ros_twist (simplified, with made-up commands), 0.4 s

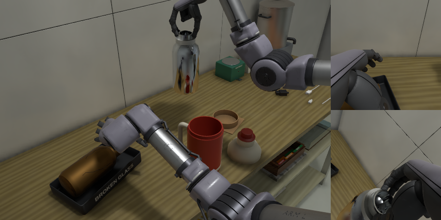R 677 -235 1183, 0 0 -100, 97 25 0, 41, tips 15 18 124, 23 74 125, 5 74 125, -12 43 56, -28 40 50. L 709 35 916, 10 -59 -80, -99 -8 -7, 96, tips 15 33 110, 28 -125 111, 5 -126 112, -18 -126 108, -44 -120 88. Base. Camera 140 483 1484, 55 -62 -56, -76 -64 -4

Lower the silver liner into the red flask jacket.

right_twist: {linear: {x: -0.013, y: 0.142, z: -0.002}, angular: {x: 0.00, y: 0.00, z: 0.00}}
right_gripper: {position: 0.027}
right_thumb: {thumb_x: 0.000, thumb_y: 0.000, thumb_z: 0.000}
right_index: {index_x: 0.000, index_y: 0.000, index_z: 0.000}
right_middle: {middle_x: 0.000, middle_y: 0.000, middle_z: 0.000}
right_ring: {ring_x: 0.000, ring_y: 0.000, ring_z: 0.000}
right_little: {little_x: 0.000, little_y: 0.000, little_z: 0.000}
left_twist: {linear: {x: -0.049, y: -0.135, z: 0.017}, angular: {x: -0.61, y: 0.10, z: -0.25}}
left_gripper: {position: 0.096}
left_thumb: {thumb_x: 0.000, thumb_y: 0.000, thumb_z: 0.000}
left_index: {index_x: 0.000, index_y: 0.000, index_z: 0.000}
left_middle: {middle_x: 0.000, middle_y: 0.000, middle_z: 0.000}
left_ring: {ring_x: 0.000, ring_y: 0.000, ring_z: 0.000}
left_little: {little_x: 0.000, little_y: 0.000, little_z: 0.000}
cmd_vel: {linear: {x: 0.000, y: 0.000}, angular: {z: 0.000}}
